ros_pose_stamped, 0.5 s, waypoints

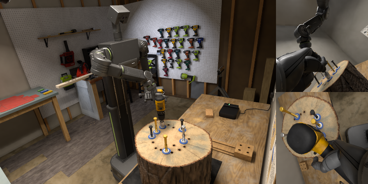R 538 -84 1095, 82 44 -38, -20 -40 -90, 6, tips 29 27 94, 20 54 86, 4 37 75, -8 30 70, -24 43 68. L 372 -79 1039, 55 -61 -57, -38 43 -82, 0, tips 29 -55 86, 17 -35 54, 5 -34 54, -8 -32 49, -18 -32 46. Base. Camera 1113 -817 1566, -69 61 -38, 70 71 -12
right_pose: {position: {x: 0.5383, y: -0.0839, z: 1.0945}, orientation: {x: -0.761, y: 0.331, z: -0.346, w: 0.439}}
right_gripper: {position: 0.0057}
right_thumb: {thumb_x: 0.0288, thumb_y: 0.0271, thumb_z: 0.0938}
right_index: {index_x: 0.0199, index_y: 0.0543, index_z: 0.0855}
right_middle: {middle_x: 0.0043, middle_y: 0.0366, middle_z: 0.0751}
right_ring: {ring_x: -0.0083, ring_y: 0.0302, ring_z: 0.0701}
right_little: {little_x: -0.0241, little_y: 0.0433, little_z: 0.0682}
left_pose: {position: {x: 0.3719, y: -0.0787, z: 1.0391}, orientation: {x: -0.316, y: 0.828, z: -0.432, w: 0.167}}
left_gripper: {position: 0.0000}
left_thumb: {thumb_x: 0.0291, thumb_y: -0.0547, thumb_z: 0.0858}
left_index: {index_x: 0.0173, index_y: -0.0349, index_z: 0.0537}
left_middle: {middle_x: 0.0049, middle_y: -0.0336, middle_z: 0.0540}
left_ring: {ring_x: -0.0083, ring_y: -0.0319, ring_z: 0.0493}
left_little: {little_x: -0.0181, little_y: -0.0319, little_z: 0.0458}
base: {forward: 0.0000, left: 0.0000, turn_left: 0.000}

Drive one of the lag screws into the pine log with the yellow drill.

right_pose: {position: {x: 0.5343, y: -0.0853, z: 1.0956}, orientation: {x: -0.769, y: 0.332, z: -0.332, w: 0.435}}
right_gripper: {position: 0.0000}
right_thumb: {thumb_x: 0.0248, thumb_y: 0.0693, thumb_z: 0.0727}
right_index: {index_x: 0.0146, index_y: 0.0377, index_z: 0.0444}
right_middle: {middle_x: 0.0034, middle_y: 0.0380, middle_z: 0.0414}
right_ring: {ring_x: -0.0084, ring_y: 0.0354, ring_z: 0.0381}
right_little: {little_x: -0.0181, little_y: 0.0353, little_z: 0.0362}
left_pose: {position: {x: 0.3714, y: -0.0794, z: 1.0370}, orientation: {x: -0.315, y: 0.829, z: -0.433, w: 0.164}}
left_thumb: {thumb_x: 0.0286, thumb_y: -0.0552, thumb_z: 0.0856}
left_index: {index_x: 0.0174, index_y: -0.0349, index_z: 0.0536}
left_middle: {middle_x: 0.0049, middle_y: -0.0337, middle_z: 0.0539}
left_ring: {ring_x: -0.0083, ring_y: -0.0318, ring_z: 0.0497}
left_little: {little_x: -0.0181, little_y: -0.0309, little_z: 0.0458}
base: {forward: 0.0001, left: 0.0000, turn_left: 0.000}
